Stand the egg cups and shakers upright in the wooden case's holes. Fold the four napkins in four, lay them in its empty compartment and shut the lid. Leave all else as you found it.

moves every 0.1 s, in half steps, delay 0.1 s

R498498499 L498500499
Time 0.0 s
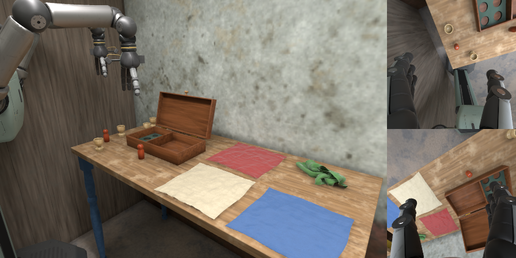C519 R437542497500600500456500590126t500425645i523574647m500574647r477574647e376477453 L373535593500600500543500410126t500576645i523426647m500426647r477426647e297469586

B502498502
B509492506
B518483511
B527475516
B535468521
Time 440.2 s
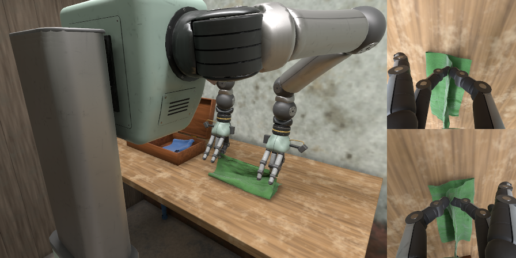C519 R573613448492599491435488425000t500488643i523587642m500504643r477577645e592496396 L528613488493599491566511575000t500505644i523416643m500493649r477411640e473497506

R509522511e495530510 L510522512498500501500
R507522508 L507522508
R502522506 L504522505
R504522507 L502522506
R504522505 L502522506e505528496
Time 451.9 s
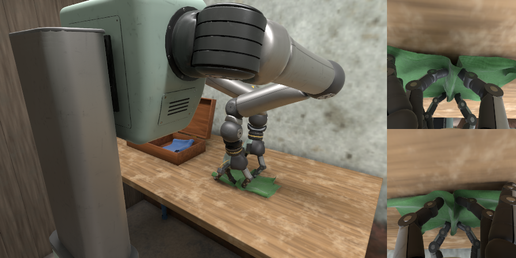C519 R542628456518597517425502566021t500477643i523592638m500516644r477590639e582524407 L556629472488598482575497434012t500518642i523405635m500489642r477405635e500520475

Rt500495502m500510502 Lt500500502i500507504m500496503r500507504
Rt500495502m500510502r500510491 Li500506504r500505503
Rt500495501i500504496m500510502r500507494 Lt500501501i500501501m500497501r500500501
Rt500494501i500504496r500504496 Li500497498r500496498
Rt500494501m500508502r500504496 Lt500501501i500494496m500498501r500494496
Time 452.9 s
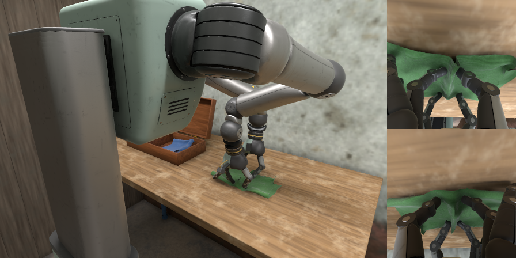C519 R541628456517597517425502566036t500471645i523597634m500525646r477603629e582524407 L556628472488598482575497434014t500517644i523404634m500485645r477404634e500520475

Rt500505499i500504496m500493499r500498501 L497494500t500502500i500497497m500497501r500498498
Rt500513497i500499500m500482495r500495504 L497490500t500502500i500496497r500497497
Rt500520493i500495504m500472489r500494505 L499486498i500496497m500498501
Rt500521492i500494505m500473488r500494505 L499482498t500504501m500496501
Rt500516495i500494505m500483494r500494505 L497480500t500507500m500493500
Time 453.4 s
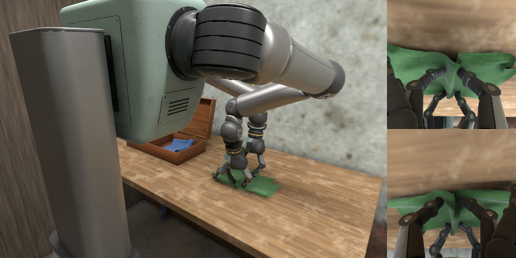C519 R542628456518597517425502566012t500480643i523599632m500510642r477598632e582524407 L556627472488598482575497434019t500519644i523398630m500483646r477402633e499518476

Rt500506499i500493505m500497501r500493505 L498480501t500504500m500496500
Rt500501502i500493504m500505505r500493504 L500482503t500506500m500495500
Rt500500502i500493504m500506505r500493504 L501488502t500507500m500493500
Rt500499502i500493504m500506504r500493504 Lt500510500m500490500
Rt500500502r500496502 Lt500512500m500489500
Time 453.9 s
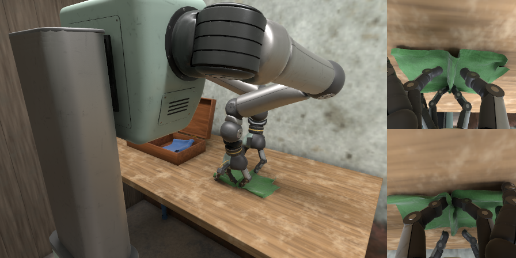C519 R541628456517597517425502566003t500486642i523588639m500507643r477588640e582524407 L557622473488598482575497434033t500526645i523397629m500475647r477402633e499515477

Ri500499500r500500501 Lt500512500m500489500
Ri500502499r500503498 Lt500510500m500491500
Rt500498501i500507496m500503501r500509494
Ri500516488m500504502r500516488
Rt500497502r500513491
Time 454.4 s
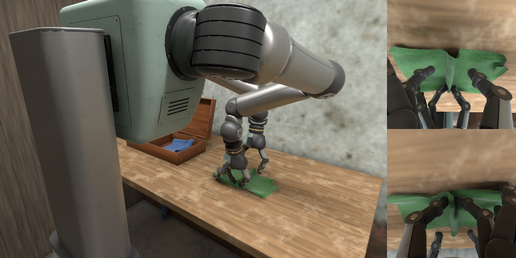C519 R541628456517597517425502566006t500487644i523589640m500511645r477588640e582524407 L557622473488598482575497434061t500540645i523397629m500461647r477402633e499515477

Rt500500501i500510492m500499501r500509493
Rt500502501m500498501
R499502498t500503501m500497501
Rm500496501
Rt500504500m500496500
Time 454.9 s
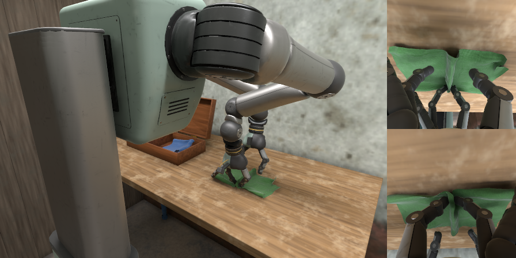C519 R541628456517597517425502566005t500487645i523603629m500510646r477602630e582524407 L557622473488598482575497434064t500542645i523397629m500460647r477402633e499515477

Rt500505500m500495500
Rt500505500m500494500
Rt500506500
Rt500507499m500493499
R499504498t500507497i500499501m500491496
R500500500t500515493i500496504m500478489r500498501
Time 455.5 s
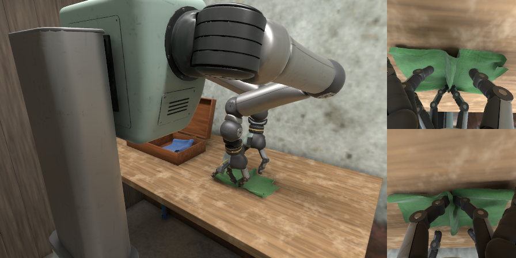C519 R541627456518597517425502566000t500489646i523603629m500507648r477601630e582524407 L557622473488598482575497434064t500542645i523397629m500460647r477402633e499515477

R500492500t500523488i500494505m500468480r500495504
R499484498t500524487i500494505m500465478r500493506
R499480498t500519491i500494505m500473485r500494504
R497480500t500513494i500494505m500481491r500495503
R497482500i500493505
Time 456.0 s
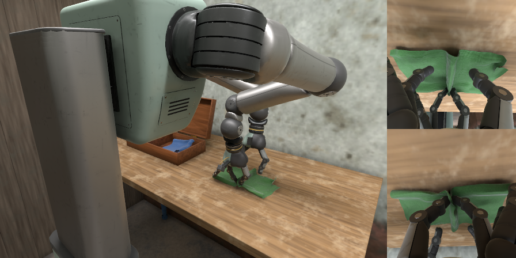C519 R542625456517597517425502566000t500490646i523597634m500507648r477593637e583522407 L557622473488598482575497434064t500542645i523397629m500460647r477402633e499515477

R499486498i500494504r500493504
R499490498r500493504
R497494500i500495503r500493504
Ri500495503r500494503
Ri500495503
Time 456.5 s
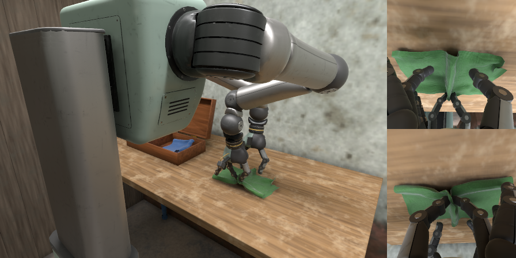C519 R542622456517597517425502566000t500489646i523589640m500507648r477585642e583520407 L557622473488598482575497434064t500542645i523397629m500460647r477402633e499515477

Ri500496502r500497501
Rr500497501 L496502498
Ri500498501 L495506494498500501500
R499500498502500499500i500498501 L493512492497500503500
R499500498503500497500i500498501 L492516488497500503500
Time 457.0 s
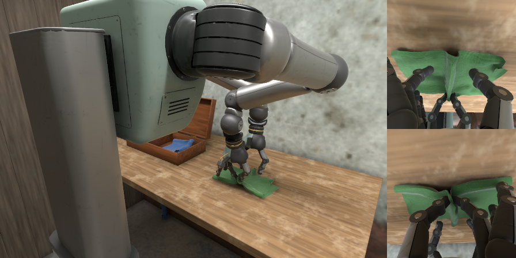C519 R541622456517597517425502566000t500489646i523583643m500507648r477578645e583520407 L557623473488598482575497434064t500542645i523397629m500460647r477402633e499516477

L492518488497500503500
R496500498503500497500i500498501e497496505 L495514494
R496500498503500497500 L495510497
R497498500503500497500 L496508498
L497508500
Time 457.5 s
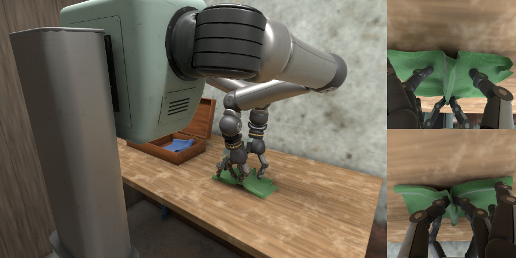C519 R541622456519596519425502566000t500489646i523580644m500507648r477578645e583520407 L556627471486597480575497434064t500542645i523397629m500460647r477402633e500519474

R499498498502500499500 L499508498
L499506498
R499500498502500499500
hold
hold
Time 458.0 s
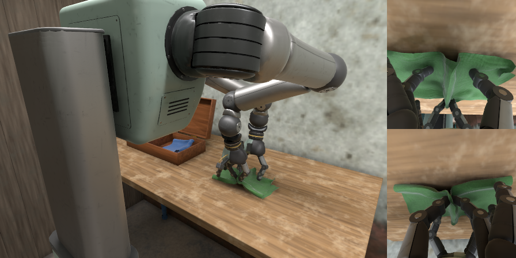C519 R541622456520596521425502566000t500489646i523580645m500507648r477578645e583520407 L556628471486597480576498435064t500542645i523397629m500460646r477402633e501521472

hold
Lt500499500m500502501r500496496
Lt500495500i500501501m500508500r500497497
Lt500491499i500504504m500514499r500501500
Lt500489499i500508506m500517498r500503503
Lt500486498i500507506m500519497r500504503
Lt500490499i500506505m500511499r500504503
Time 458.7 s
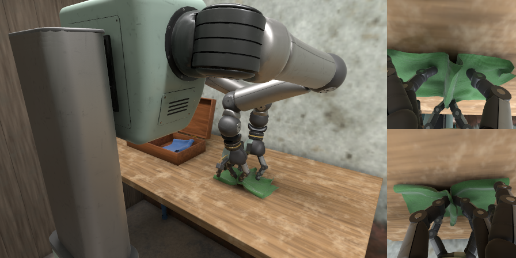C519 R541622456520596521425502566000t500489646i523580645m500507648r477578645e583520407 L556628471485597480576498435047t500535644i523401633m500470645r477405636e501521472

Li500507505m500505500r500504503
Lt500496500i500505504m500500501r500504502
Li500501501m500499502r500500499
Lt500498501m500498502r500497498
Lt500502501i500498498m500495502r500494496
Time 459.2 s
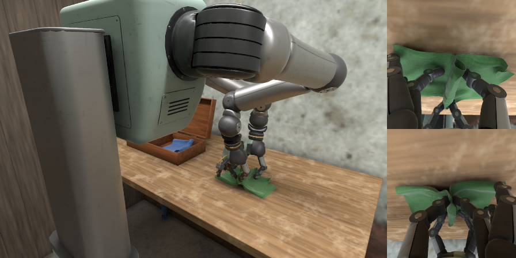C519 R541622456520596521425502566000t500489646i523580645m500507648r477578645e583520407 L556629471486597480575497434028t500526643i523408638m500480644r477411639e501521473

Lt500507501i500493494m500489502r500492494
Lt500510501i500491493m500486502r500494495
Lt500510501i500492493m500486502
Li500494495m500486502
Lt500503500i500495495m500487502r500496497
